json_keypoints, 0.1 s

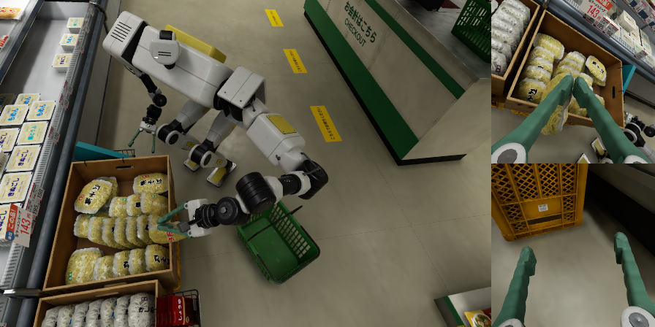R 284 -313 222, 85 35 -39, 45 -87 19, 124. L 693 367 769, 39 -72 -58, -60 -67 43, 1. Camera 884 698 1561, -54 -27 -80, -56 82 11
{"right": {"points": [182.2, -355.6, 269.3, 251.5, -250.2, 208.7, 316.4, -376.0, 235.3]}, "left": {"points": [646.3, 452.5, 838.0, 686.9, 359.6, 773.0, 699.3, 373.5, 764.2]}}

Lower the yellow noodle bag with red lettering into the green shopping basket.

{"left": {"points": [605.9, 484.2, 833.7, 644.2, 390.7, 768.1, 656.1, 404.0, 759.2]}}
